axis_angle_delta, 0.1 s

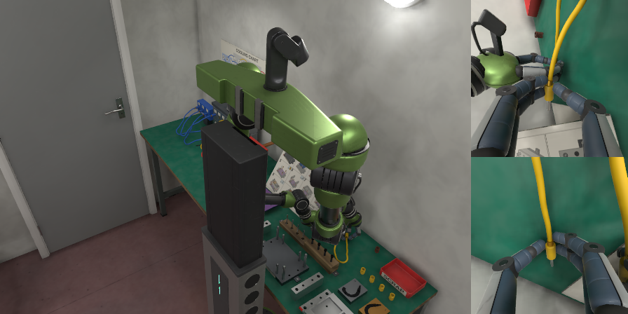R 509 -18 837, 1 1 -100, -65 76 0, 12, tips 0 -14 145, 12 13 146, -12 16 147. L 451 37 890, 73 -50 -45, -35 29 -89, 8, tips 0 13 144, 12 -11 146, -12 -13 147. Base. Camera -586 -753 2150, 44 69 -57, 84 -54 -1

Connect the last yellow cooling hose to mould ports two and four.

right position: 0.0 0.0 0.0; gripper: 2.3; thumb: 0.0 -0.6 0.1; index: 0.0 0.7 0.0; middle: 0.0 0.3 0.0
left position: 0.0 0.0 0.0; rotation: -0.22 0.10 -0.97 0.1; gripper: 0.0; thumb: 0.0 -2.1 -1.1; index: 0.0 1.5 -0.7; middle: 0.0 2.0 -0.9
